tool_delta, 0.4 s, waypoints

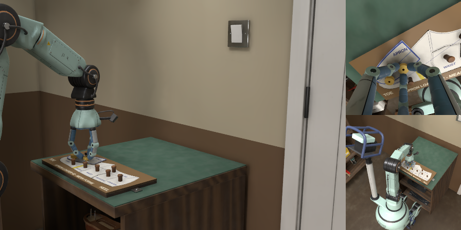R -276 374 1282, 0 100 0, -26 0 -96, 20, tips 0 -18 146, 16 9 146, -15 9 147. Base. Camera 414, 0 19 98, 100 0 0

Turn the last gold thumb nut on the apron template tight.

R501499496500500402508t500496500i503502500m496502500 B500500500
